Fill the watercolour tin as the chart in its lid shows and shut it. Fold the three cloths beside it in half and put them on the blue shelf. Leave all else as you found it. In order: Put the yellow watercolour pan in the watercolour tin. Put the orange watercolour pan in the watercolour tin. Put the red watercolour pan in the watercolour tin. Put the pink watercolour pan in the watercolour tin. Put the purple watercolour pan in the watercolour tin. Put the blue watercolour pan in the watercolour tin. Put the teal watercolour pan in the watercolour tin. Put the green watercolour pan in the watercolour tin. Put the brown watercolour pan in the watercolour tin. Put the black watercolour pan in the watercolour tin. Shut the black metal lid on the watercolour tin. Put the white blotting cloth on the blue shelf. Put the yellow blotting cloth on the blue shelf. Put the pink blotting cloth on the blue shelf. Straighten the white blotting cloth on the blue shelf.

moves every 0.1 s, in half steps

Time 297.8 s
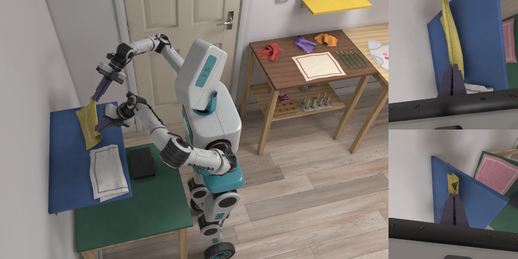C550 R387794544445566448569571516002e459782638 L398794500428568509569571517002e486742430

R528520508501498496500 L527520506500500494500
R528520508503500495500 L528520508501500496500
R525520507503500495500 L527518506501500496500
R520516504501500496500 L522516503501500496500
R516512503501500496500 L516512503
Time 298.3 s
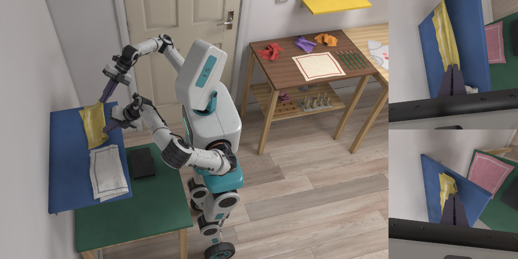C550 R394799546448568449571568517002e463784641 L405799502431571510572567517002e487742429

hold
L502502499499500498500
R500500500
L500500500
hold
R501500502
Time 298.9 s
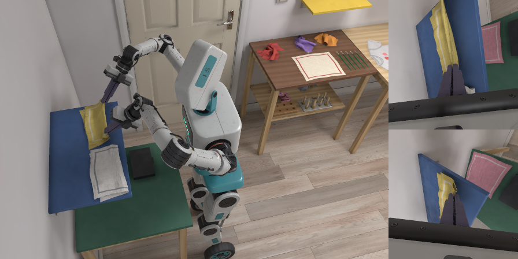C550 R395800546448569449572567517002e463784641 L406800502431572510572567517002e487742429

R505500503 L507500502
R514500504 L513500502
R521500506 L520500504
R525502507 L525502507
R527504506 L527504506
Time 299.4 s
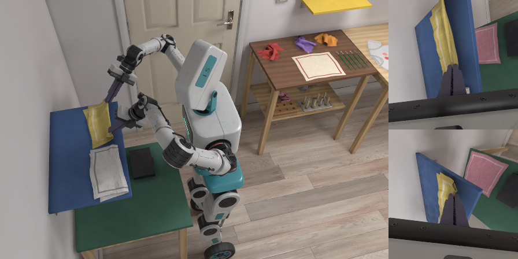C550 R400801548448569449572567517002e465785643 L411800503431572510572567517002e488741429

R525506507 L525508505e513490502
R523510505 L523512505
R521514506 L521514506
R514514504 L516512503
R509510503 L511510501
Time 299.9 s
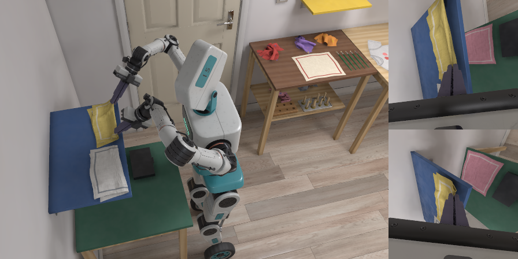C550 R405804549448569449572567517002e469788645 L416803504431572510572567517002e490740430

L506506500
R502502499
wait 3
R500500500500500500510 L500500500500500500510
R500498500500500500509 L500500500500500500509
L500498500
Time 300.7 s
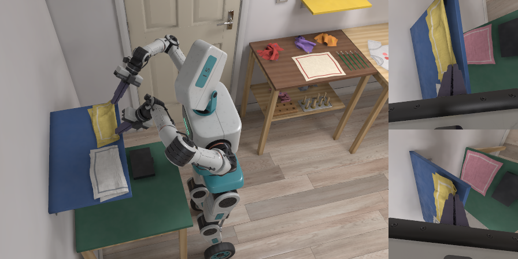C550 R406804549448569449572567517010e470788645 L417804505431572510572567517002e490740430

hold
hold
L500500500500500500497
L500500500500500500494
hold
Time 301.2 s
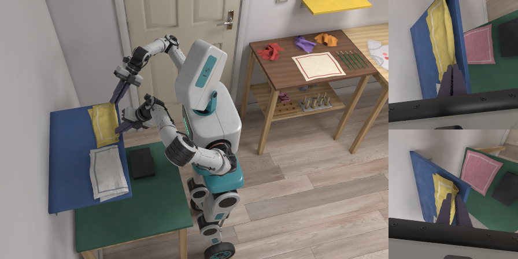C550 R406804549448569449572567517011e470788645 L417804505431572510572567517003e490739430

L500500500500500500509
hold
hold
hold
hold
hold
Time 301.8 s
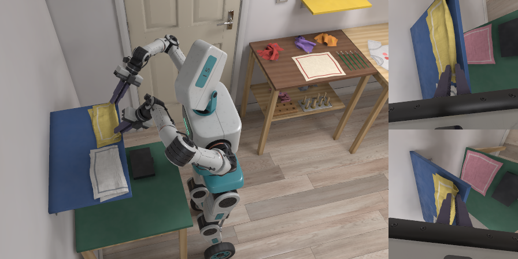C550 R406804549448569449572567517011e470788645 L417804505431572510572567517012e490739430

R500500500500500500511 L500500500500500500511
R500498500
L500498500
hold
hold
R501498502
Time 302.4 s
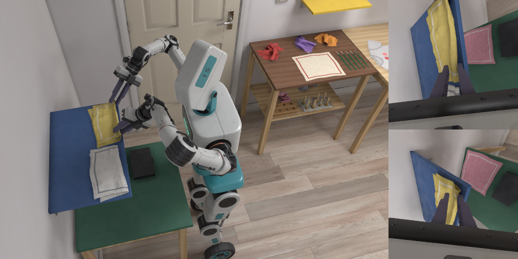C550 R406803549448569449572567517022e470788645 L417803505431572510572567517023e491739430

L500498500
R504498501 L504498501
R511498503 L511496503
R518496505 L518496505
R523496505 L523496505
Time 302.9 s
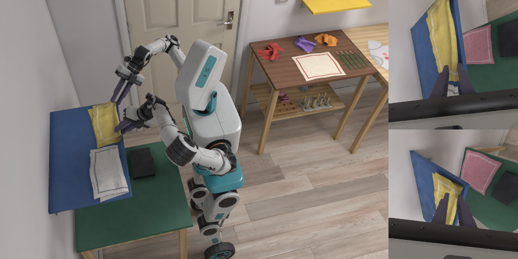C550 R408803550448569449572567517022e471788646 L419803505431572510572567517023e492739430

R523494505 L523496507502500499500
R525494507501500497507 L525494507503500497507
R527490506505500488500 L527490506505502488500
R529486505508502480514e481470487 L529486505507502481513
R528486504510502478500 L529486505510502478500
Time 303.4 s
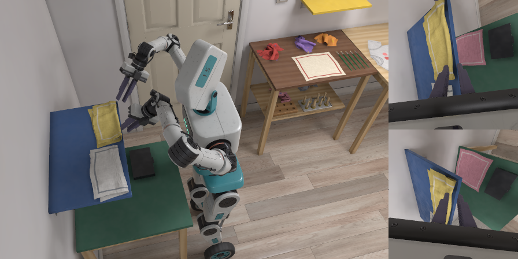C550 R416800551454574451577561519022e471786646 L426800507437577513577560519023e493738428

R531486505510502478520 L531486505510502478520
R532484507510502478500 L532486507510502478500
R532484507510502478507 L532484507510502478506e500508487
R531484505512502477500 L530484507510504478500e501508489
R529484505510502480503 L529484505510504478503
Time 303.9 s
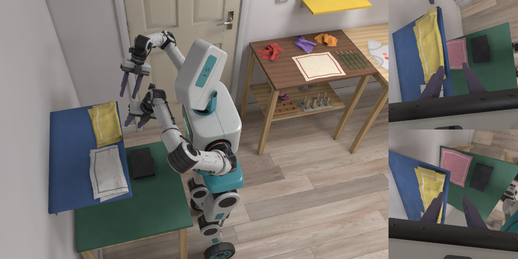C550 R424796553470587460588541522049e464778640 L435796508455586522589541522049e493741424

R525488505507502483500 L525488505509502482500
R518492505506502487500 L518492503505500488500
R509494503 L509496503502500493500
R503498501501500497500
hold
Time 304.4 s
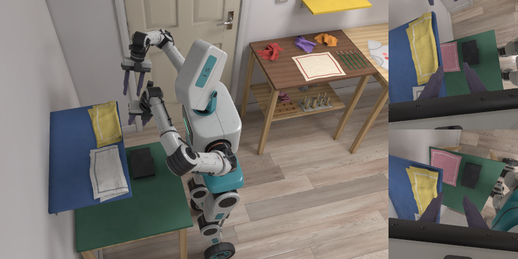C550 R428794554478591465592531523052e462774637 L439794509464590526593531522052e492743422

hold
hold
R499506498 L500504500
R500514500e505510503 L500514500e502512499
R500524500e505522503 L500524500e502526499
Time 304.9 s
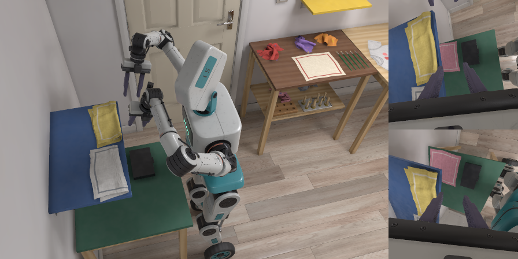C550 R428796554478591465592531523052e462775637 L439796509464590526592531523052e492744422

R500532500e502534499 L500530500e502534499
R500538500e500540500 L500538500e500540500
R500546500e501546502 L500548500e499544498
R500554500e501550504 L500554500e497546497
R500548500e501546504 L500548500e499544498
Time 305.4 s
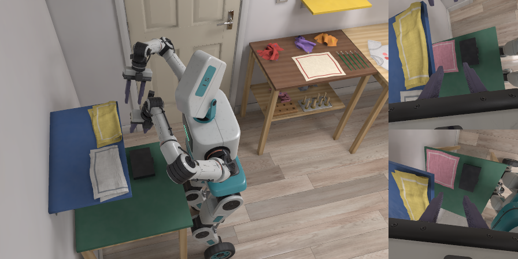C550 R428809554478591464592531523052e462787638 L439809509464590526593531523052e492755422

R500544500e501544502 L500544500e500542500
R500540500e500540500 L500538500e500540500
R500540500e500540500 L500540500e500540500
R500540500e500542500 L500542500e500540500
R500540500e500540500 L500540500e500540500
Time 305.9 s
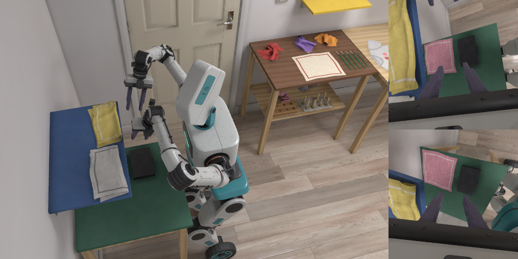C550 R428820554478591464592531523052e462798638 L439820509464589526592531523052e492766422

R500538500e500538500 L500536500e500540500
R500538500e500540500 L500538500e500540500
R500538500e500540500 L500540500e500540500
R500540500e501542502 L500540500e500540500
R500540500e500540500 L500538500e502540499
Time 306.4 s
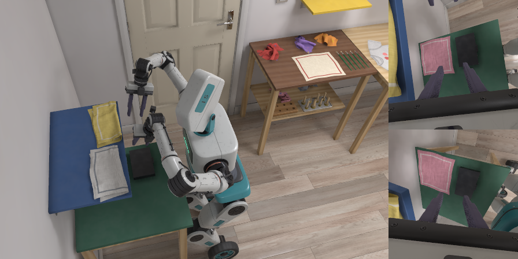C550 R428831554478591464592531523052e462809638 L439831509464589526592531522052e492777422

R500544500e501542502 L500542500e500542500
R500542500e501542502 L500544500e500542500
R500540500e500542500 L500542500e500542500
R500540500e500542500 L500540500e500542500
R500542500e500542500 L500540500e500542500
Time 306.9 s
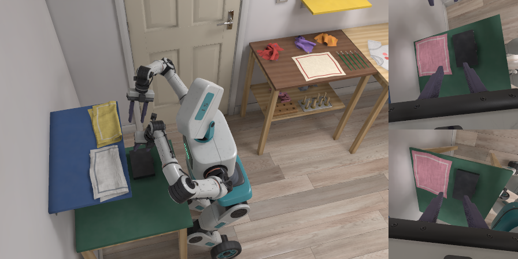C550 R428843554478591464592531523052e463821638 L439843509464589526592531523052e492789422

R500542500e500542500 L500542500e500542500
R500540500e500542500 L500540500e500542500
R500538500e500542500 L500540500e500540500
R500536500e500538500 L500536500e502538499
R500530500e499534498 L500528500e503536501
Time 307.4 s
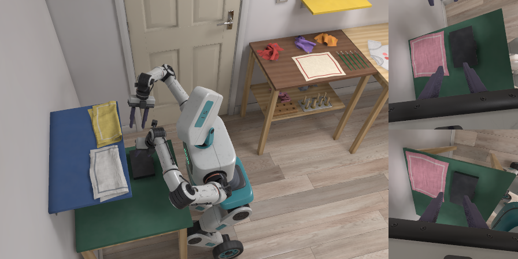C550 R428854554478591464592531523052e462832638 L439853509464589526592531523052e492800422

R500518500e499524498 L500518500e503526501
R500508500 L500510500
hold
hold
hold
hold
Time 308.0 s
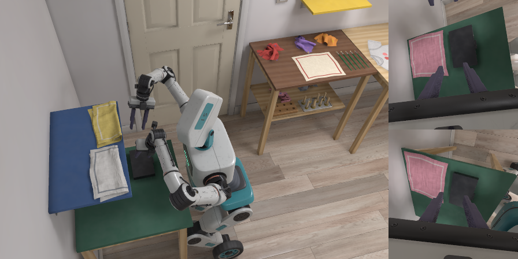C550 R428855554478591464592531523052e462835637 L439855509464589526592531522052e492804423

R493518498501500502500 L496518499501500502500
R486536496499502504500 L489536497501502504500
R480556496500502506500 L479556494502502508500
R475570493501502508500 L473570494501502510500e491518486
R465572490502502508500 L466572492501500508500
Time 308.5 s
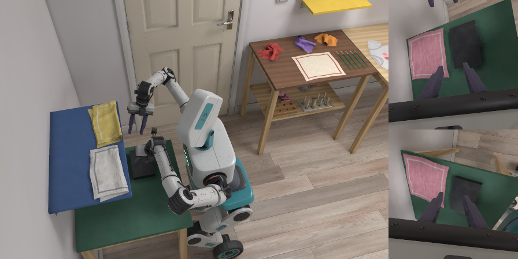C550 R424867552474590465591535522052e463840640 L435867508460587528591535522052e490807420

R457566491501502508500 L459566490502500506500
R445558486500500506500 L447558485502500506500
R438550484 L436548485499500504500
R434546483499500503500 L432546484499500503500e472526505
R434544485499500504500 L436544483499500504500e476524503
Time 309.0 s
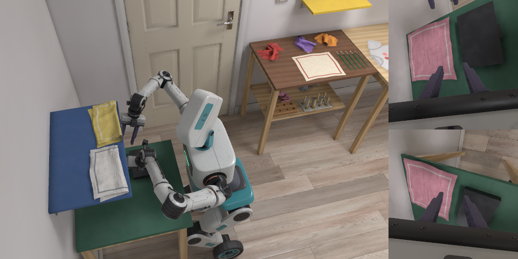C550 R409882549470589465590539522052e459844638 L419882505456585528590539522052e483815419

R448536487499500504500 L450536487e480522502
R462524491 L463526491
R480512496 L479512494
hold
L500498500
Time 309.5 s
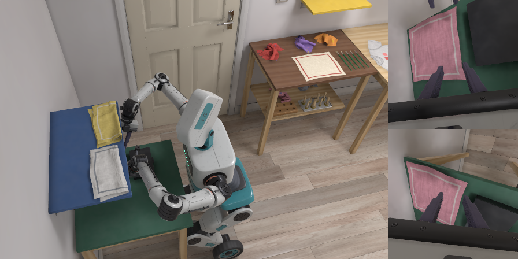C550 R400888547468588465589541522052e455845635 L411888502455585528589540522052e479819419

hold
R498500501 L498500501
R489504497501500496500 L489504497501500497500
R477510493501500491500e481488481 L475508495502500493500
R461516489505500488500 L462514491502500487500
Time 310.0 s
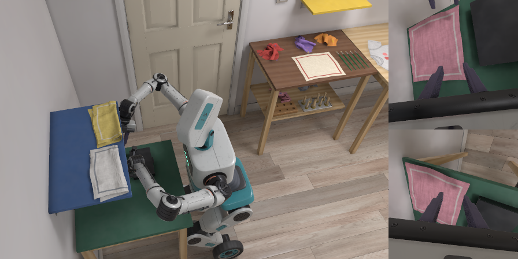C550 R396889546472590466591537522052e453844633 L407889502458586529590537522052e478821420

R450516489503500484500 L450518489503500484500
R446520488505500482500 L445520486505500484500
R446518488505500482500 L443518487505500484500
R446518488505500484500 L446516488503500484500e467532534
R446518488503502484500 L446518488503500484500e465530543
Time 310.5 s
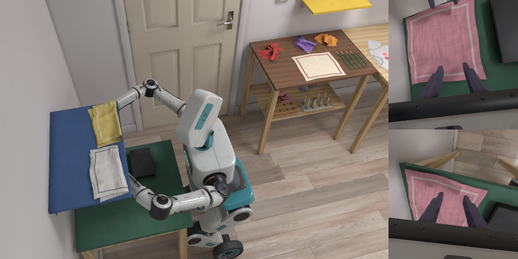C550 R382894542488595470595519523052e441843619 L392894498473591532595520523052e468831426

R448518489505502482500 L446516488503500482500
R453516490507500481500 L450516487505500482500
R459516490505500482500 L456516489505498482500
R466514492503502484500 L461514489505498482500
R475514495503502491500 L471514495503498489500
